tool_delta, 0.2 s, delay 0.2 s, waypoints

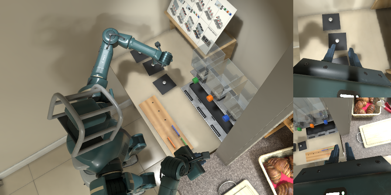R 106 949 176, 50 82 28, 50 -1 -87, 20. L -53 1220 826, -19 81 55, 98 11 18, 42. Base. Camera 1392, -10 90 42, 99 11 0

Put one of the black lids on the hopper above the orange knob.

R500500500500500499500 L462483588507514473500 B500500500
